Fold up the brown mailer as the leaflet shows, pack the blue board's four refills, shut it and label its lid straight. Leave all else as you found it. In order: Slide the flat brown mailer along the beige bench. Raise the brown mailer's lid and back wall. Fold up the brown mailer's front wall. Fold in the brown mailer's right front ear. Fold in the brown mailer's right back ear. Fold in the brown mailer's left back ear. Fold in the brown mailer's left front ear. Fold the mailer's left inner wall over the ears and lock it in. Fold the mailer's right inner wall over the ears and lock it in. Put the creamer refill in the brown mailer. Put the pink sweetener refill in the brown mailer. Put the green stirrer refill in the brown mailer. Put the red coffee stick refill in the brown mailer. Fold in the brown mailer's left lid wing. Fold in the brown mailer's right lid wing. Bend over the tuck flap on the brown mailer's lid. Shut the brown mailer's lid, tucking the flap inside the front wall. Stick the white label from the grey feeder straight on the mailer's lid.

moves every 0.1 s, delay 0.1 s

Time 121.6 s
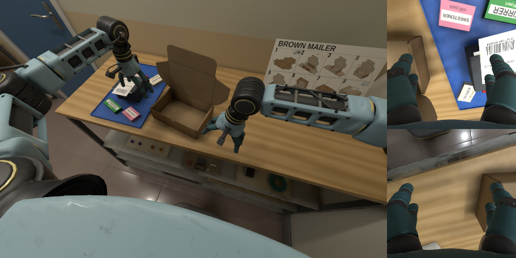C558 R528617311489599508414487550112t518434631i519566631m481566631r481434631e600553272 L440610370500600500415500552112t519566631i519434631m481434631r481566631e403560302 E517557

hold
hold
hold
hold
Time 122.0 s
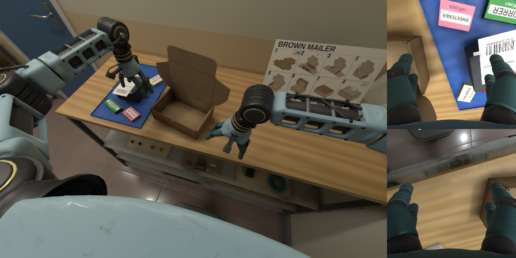C558 R530618307488599507414486550112t518434631i519566631m481566631r481434631e605553268 L440611370500600500415500552112t519566631i519434631m481434631r481566631e403560302 E517557

hold
L500499497 B500501499
L498499496 B500502497
R500500499 L496499494500499500500 B501503494
L495499492500498500500 B502504492
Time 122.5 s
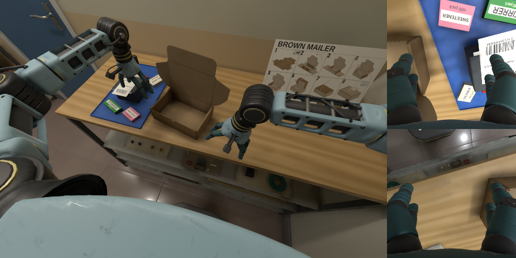C558 R530618307488599507414486550112t518434631i519566631m481566631r481434631e604553269 L439611369500600500415500552112t519566631i519434631m481434631r481566631e403560302 E517557

L494499490500497500500 B502506489
L492499489500497500500 B502508487
L490499486500497500500 B502509485
L489500484500496500500 B502509484
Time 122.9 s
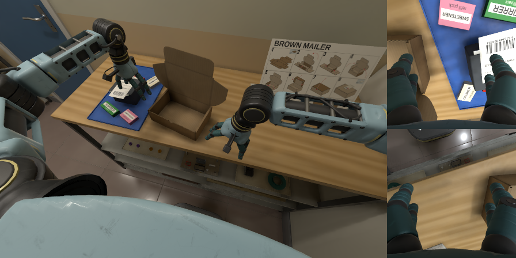C558 R530618307488599507414486550112t518434631i519566631m481566631r481434631e604553269 L437611367500600500413500550112t519566631i519434631m481434631r481566631e400560299 E517557

L489500482500495500500 B503510482
L489499481500495500500 B503511480
L488499480499495500500 B503512479
L487499479499495500500 B503512478
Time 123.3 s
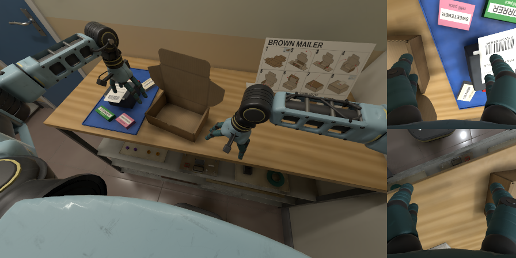C558 R530618307488599507414486550112t518434631i519566631m481566631r481434631e605553269 L433611361500600501411500545112t519566631i519434631m481434631r481566631e395558294 E517557

L486499477500494500500 B504513477
L487499476500494500500 B504513476
L487499476500494500500 B504513476
L488499476499495500500 B504513477
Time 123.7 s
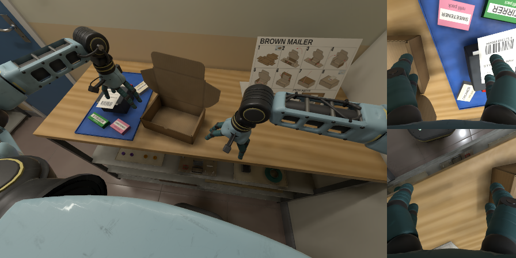C558 R530618307488599507414487550112t518434631i519566631m481566631r481434631e605553269 L428611353500600501408500538112t519566631i519434631m481434631r481566631e389556287 E517557

L488499476499495500500 B504513477
L489499476499495500500 B503513477
L490499477500494500500 B503512477
L491499477500494500500 B503512479
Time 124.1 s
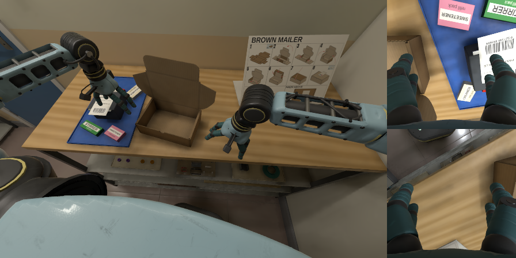C558 R530618307488599507414487550112t518434631i519566631m481566631r481434631e605553269 L424611345500600500405500532112t519566631i519434631m481434631r481566631e385552279 E517557

L492499478500495500500 B503511480
L492499480499496500500 B503511481
L493499481499496500500 B503510483
L494499483500496500500 B503508485
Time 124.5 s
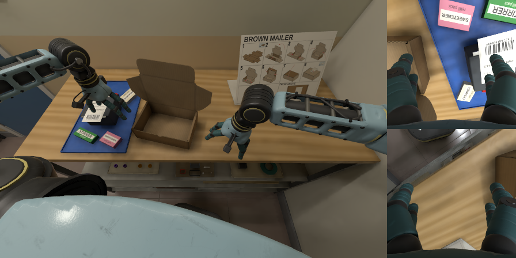C558 R531618307488599507414487550112t518434631i519566631m481566631r481434631e605553269 L420611338500600500403500526112t519566631i519434631m481434631r481566631e382548272 E517557

L495500485500497500500 B502507487
L497499487500497500500 B501506489
L498499489 B501505491
L498499491 B501504494
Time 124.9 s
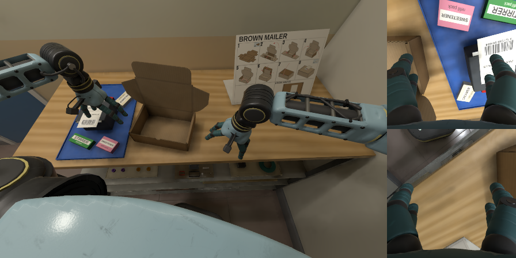C558 R531618307488599507414487550112t518434631i519566631m481566631r481434631e605553269 L418611332500600500402500521112t519566631i519434631m481434631r481566631e380546266 E517557

L499499494500499500500 B501502496
hold
hold
hold
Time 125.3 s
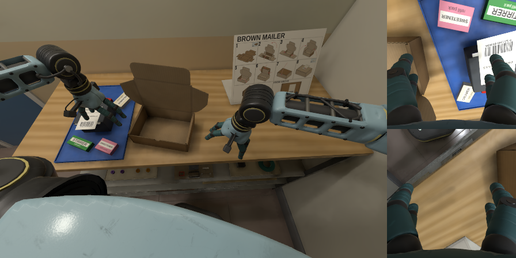C558 R531618307488599507414487550112t518434631i519566631m481566631r481434631e605553269 L418611330500600500402500520112t519566631i519434631m481434631r481566631e380544265 E517557

hold
hold
hold
hold
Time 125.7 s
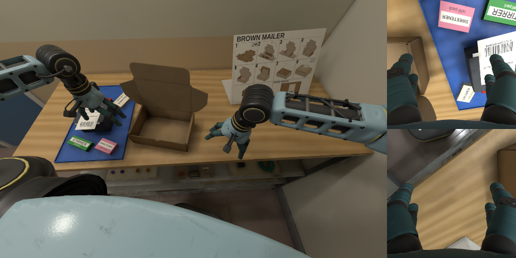C558 R530618307488599507414487550112t518434631i519566631m481566631r481434631e605553269 L418611331500600500402500520112t519566631i519434631m481434631r481566631e380544265 E517557

hold
E508500
E532500
E564500
E590500
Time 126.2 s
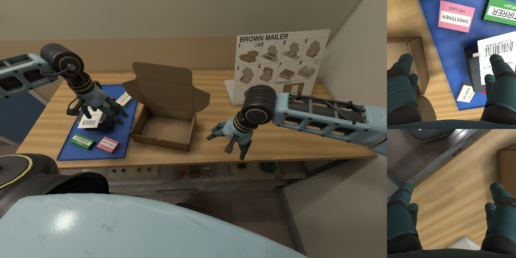C558 R533618306489599507416487553112t518434631i519566631m481566631r481434631e606553265 L421611334500600500403500524112t519566631i519434631m481434631r481566631e381544269 E519557

E599500
E586500
E557500
hold
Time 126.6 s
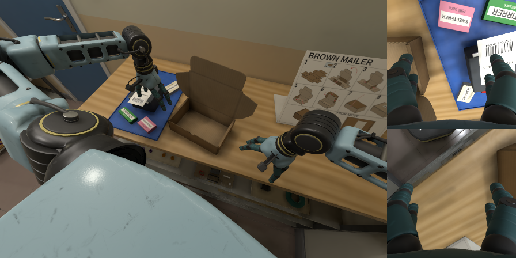C558 R560618289492599511442487581112t518434631i519566631m481566631r481434631e612553223 L466611356500600500419500558112t519566631i519434631m481434631r481566631e405544311 E541557

hold
hold
hold
hold
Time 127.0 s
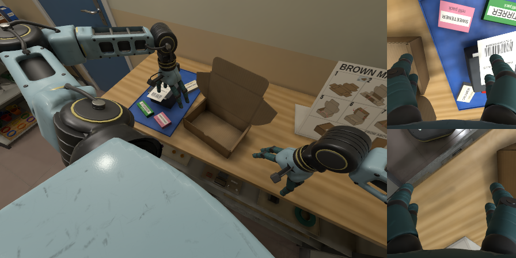C558 R566618282493599512451487586112t518434631i519566631m481566631r481434631e611553212 L479611359500600500425500566112t519566631i519434631m481434631r481566631e414544321 E547557

hold
L496499507500501500500t500496500i500505500m500505500r500495500
L492499517500502500500t500495502i500508503m500509503r500492503
L487499533500505500500t500497500i500504500m500505500r500496500
L485500545500507500500t500491499i500509499m500509499r500491499
L495501553501508500500t500491499i500508499m500508499r500492499
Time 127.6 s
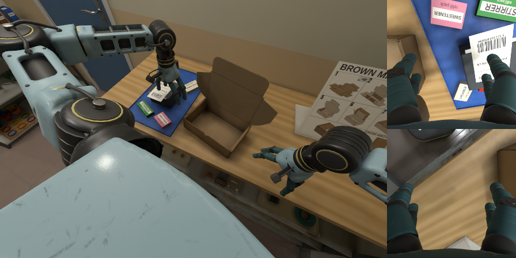C558 R566618282493599512451486586112t518434631i519566631m481566631r481434631e611553212 L477611365500600500427500568106t519562632i519439633m481440632r481560632e415545322 E547557

L509502554501508500500t500499500i500502500m500503500r500498500
L529502552501509500500t500491501i500515501m500516501r500485501
L543503550501509500500t500490499i500508499m500507499r500491499
L552505547502509500500t500491499i500508499m500502499r500492499
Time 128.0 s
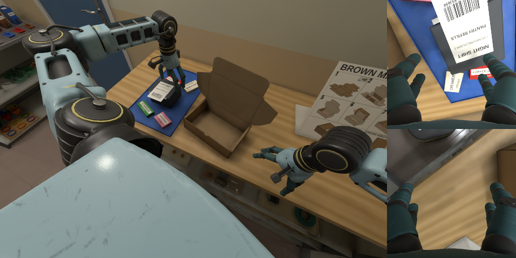C558 R566618282493599512451487586112t518434631i519566631m481566631r481434631e611553212 L479611384500600499434501575091t519554632i519447632m481449632r481553632e425552331 E547557

L552508543502508501500t500498499i500501499m500501499r500499499
L543514534502507501500t500498500i500502500m500504500r500497500
L532520524502505501500t500494500i500508500m500512500r500491500
L518523514502503500500t500498500i500503500m500503500r500497500
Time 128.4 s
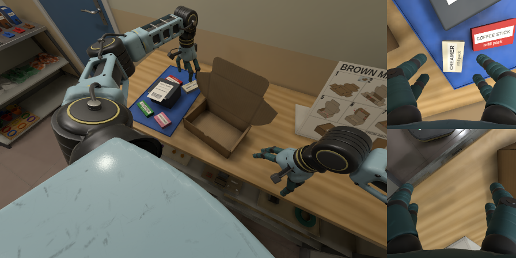C558 R565618282493599512451487586112t518434631i519566631m481566631r481434631e610553212 L496615400500600499442501582075t519545631i519455632m481455631r481545631e448561340 E547557

L509520506t500501500i500499500m500498500r500502500
L502513501
hold
hold
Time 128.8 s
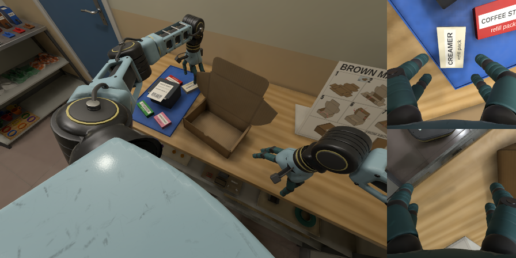C558 R565618282493599512451487586112t518434631i519566631m481566631r481434631e610553212 L500622405500600499445500583071t519544631i519457632m481457631r481543631e456564342 E547557

hold
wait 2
L499498497
hold
L499498497
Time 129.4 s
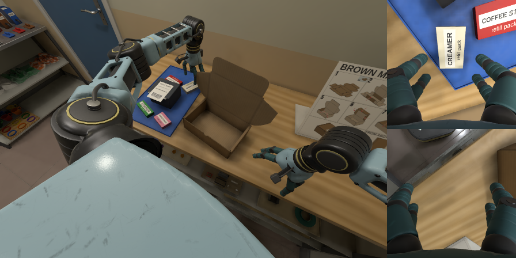C558 R565618282493599512451487586112t518434631i519566631m481566631r481434631e610553212 L500622405500600500444500583072t519544631i519456632m481456631r481544631e456564341 E547557

L499498497
hold
hold
hold
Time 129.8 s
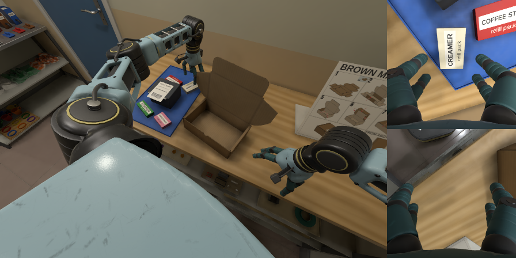C558 R565618282493599512451487586112t518434631i519566631m481566631r481434631e610553212 L500622404500600500445500583072t519544631i519456632m481456631r481544631e455564341 E547557

L500508498
L499516498500499500500m500501500
L499523498t500496500i500505500m500506500r500494500
L499524498500499500500t500497500i500503500m500503500r500497500
L499523498t500497500i500504500m500504500r500496500
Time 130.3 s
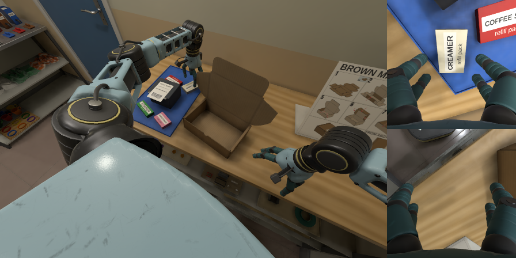C558 R565618282493599512451487586112t518434631i519566631m481566631r481434631e610553212 L500627404500600500444500583071t519543631i519457632m481457631r481543631e456565341 E547557

L499520498i500501500m500501500r500499500
L499517498t500497500i500504500m500505500r500495500
L500514498t500499500i500500499m500499500r500500499
L500508498m500499500r500501500
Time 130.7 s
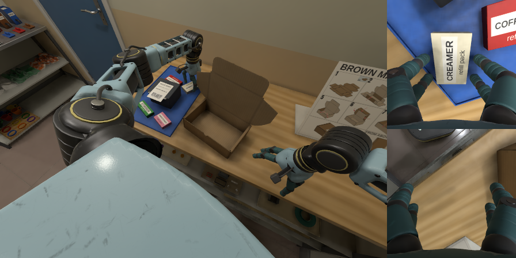C558 R565618282493599512451487586112t518434631i519566631m481566631r481434631e610553212 L500635404500600500444500583064t519540631i519460632m481461631r481539631e458568341 E547557

Lr500502500
Lt500495500i500505500m500505500r500495500
L500503499r500495500
Lt500495500i500505500m500505500r500495500
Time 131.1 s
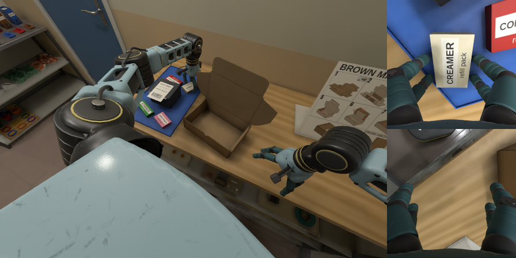C558 R565618282493599512451486586112t518434631i519566631m481566631r481434631e610553212 L500637404501600500443501582062t519538631i519461631m481462631r481539631e458569341 E547557

Lt500495500i500505500r500495500
Lt500495500i500505500m500505501r500495500
Lt500500499i500501500m500500501r500495500
Lt500498499i500504499m500504500r500497499
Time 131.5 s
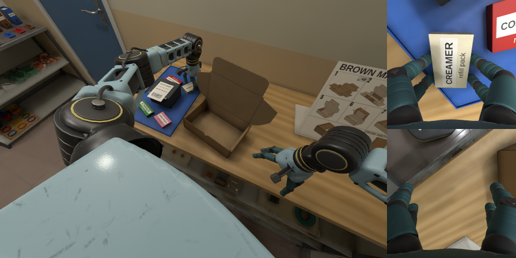C558 R565618283493599512451486586112t518434631i519566631m481566631r481434631e610553213 L500637404501600499444501583052t519533631i519465631m481463631r481533631e458569341 E547557

Lt500495499i500510499m500509500r500493499
Lt500491499i500515498m500515499r500488498
Lt500491499i500516498r500488498
Lm500514498
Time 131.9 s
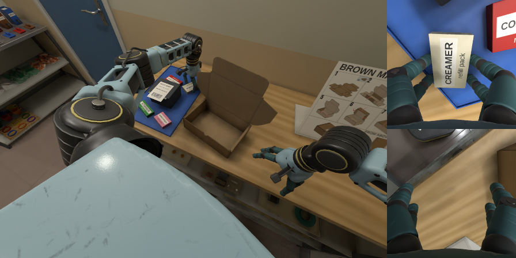C558 R565618283493599512451486586112t518434631i519566631m481566631r481434631e610553213 L500637404501600499444501583050t519532631i519465631m481465631r481531631e458569341 E547557

hold
hold
L499494499
L499484500
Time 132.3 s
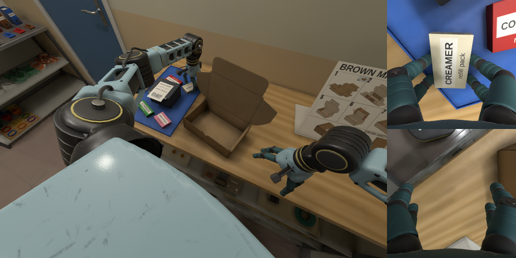C558 R565618283493599512451486586112t518434631i519566631m481566631r481434631e610553213 L500637404500600500444501583049t519532631i519466631m481465631r481531631e458569341 E547557

L499467500
L499453497
L497448490
L492451483e477482500
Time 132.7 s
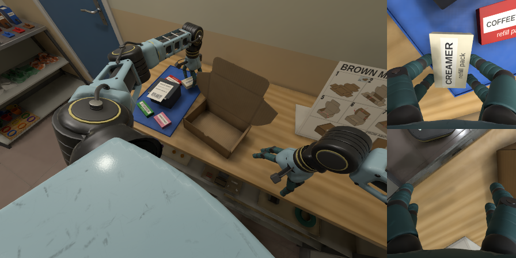C558 R565618282493599512451487586112t518434631i519566631m481566631r481434631e610553212 L500625404500600500444500583049t519532631i519466631m481466631r481531631e455565341 E547557

L484464470500499500500e461483494
L477478456
L470490443499499500500
L468495436499499500500
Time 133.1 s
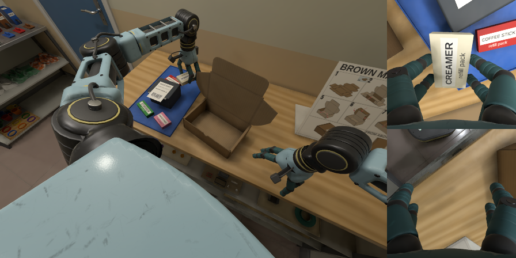C558 R565618282493599512451487586112t518434631i519566631m481566631r481434631e610553212 L494614393500600501443499582049t519532631i519466631m481466631r481531631e442559339 E547557

L472498435498499500500
L481499437498499500500
L501499443498499500500
L522499450498498500500
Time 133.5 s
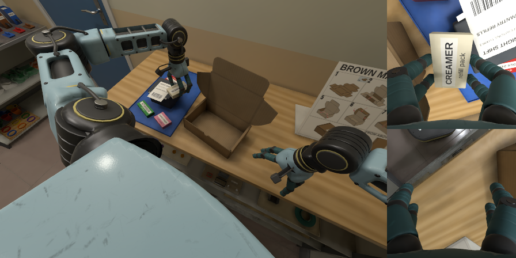C558 R566618282493599512451487586112t518434631i519566631m481566631r481434631e611553212 L486613371500600501442499581049t519532631i519466631m481466631r481531631e423551330 E547557

L543500457
L556500462
L563500465499499500500
L563500466e550525524
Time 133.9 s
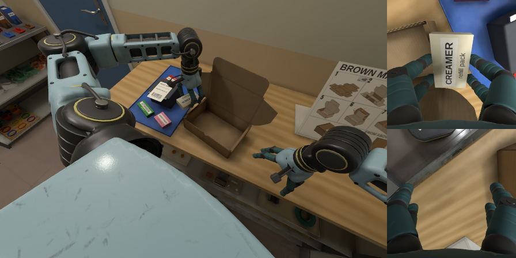C558 R566618282493599512451487586112t518434631i519566631m481566631r481434631e611553212 L501613356500600500440500580049t519532631i519466631m481466631r481531631e426553332 E547557

L556504469
L545509474500499499500
L529512482
L516512490
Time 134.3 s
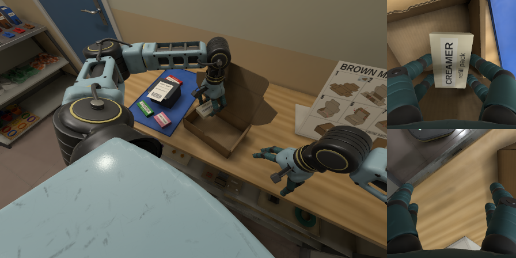C558 R565618282493599512451487586112t518434631i519566631m481566631r481434631e610553212 L519615346499600500439500579049t519532631i519466631m481466631r481531631e442561339 E547557

L506508495
hold
hold
hold
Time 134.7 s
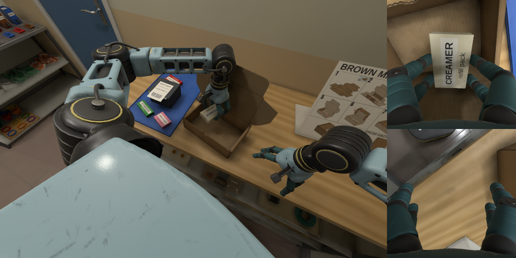C558 R565618282493599512451487586112t518434631i519566631m481566631r481434631e610553212 L522618345500600500439500579049t519532631i519466631m481466631r481531631e446564340 E547557

L499510499
L500522499
L500533499
L500536499
L499533498
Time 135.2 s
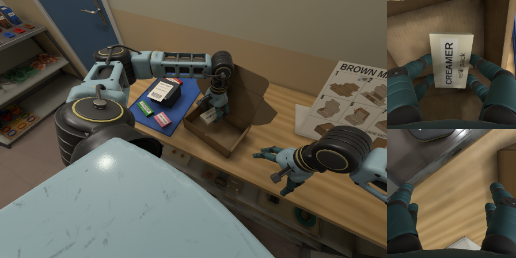C558 R565618282493599512451487586112t518434631i519566631m481566631r481434631e610553212 L522625345500600500439500579049t519532631i519466631m481466631r481531631e446566339 E547557

L499526498
L500518499
L500514499t500494499i500511498m500510498r500491498
L500508499t500498500i500504500m500503500r500497500
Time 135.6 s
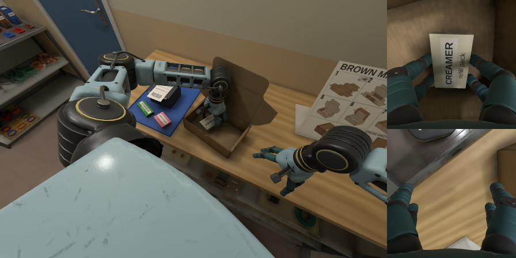C558 R565618282493599512451487586112t518434631i519566631m481566631r481434631e610553212 L522636345500600500439500579049t519532631i519466631m481466631r481531631e447569338 E547557

Lt500501500i500499500m500499500r500501500
Lt500503500i500497500m500497500r500503500
Lt500505500i500495500m500495500r500505500
Lt500507500i500493500m500493500r500508500
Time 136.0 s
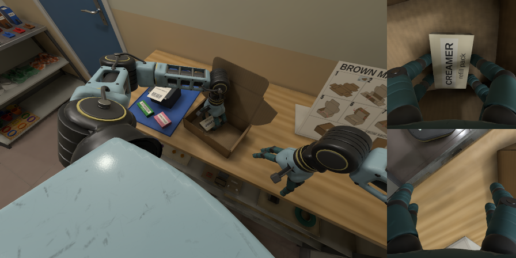C558 R565618282493599512451486586112t518434631i519566631m481566631r481434631e610553212 L522638345500600500439500579053t519534631i519464631m481464631r481533631e447570339 E547557

Lt500505500i500496500m500497500r500506500
Li500499500
Lr500501500
hold
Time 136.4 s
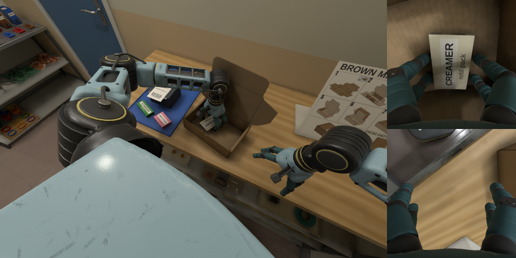C558 R565618282493599512451487586112t518434631i519566631m481566631r481434631e610553212 L522638345500600500439500579064t519540631i519460631m481459631r481540631e447570338 E547557

hold
L500491499
L500480499
L500464499
L499452499
L493448499500505501500
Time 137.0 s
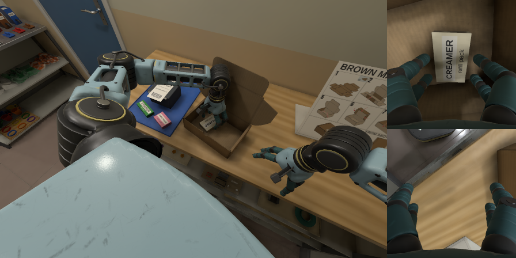C558 R565618282493599512451487586112t518434631i519566631m481566631r481434631e610553212 L522632345500600500439500579064t519540631i519460631m481459631r481540631e446568339 E547557

L486453498500511501500t500501500i500499500r500501500
L473466499500522501500
L461479499500531500500m500499500
L452490500500539500500
